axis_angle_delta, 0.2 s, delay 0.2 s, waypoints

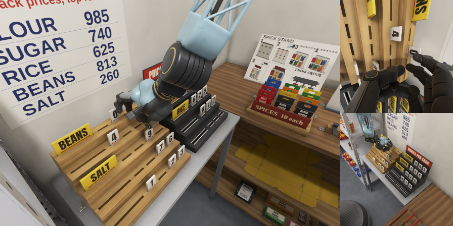R 724 -192 997, 60 -17 -78, 74 -22 63, 3, tips 0 9 163, 30 51 178, 0 36 178, -30 -25 119. Camera 456 196 1364, 29 -74 -61, -93 -37 1

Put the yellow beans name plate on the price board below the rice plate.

position: 5.6 8.3 1.7; rotation: -0.17 0.97 -0.18 1.8; gripper: 0.4; thumb: 0.0 0.0 0.0; index: 0.0 0.0 0.0; middle: 0.0 0.1 0.1; ring: 0.0 0.0 0.0
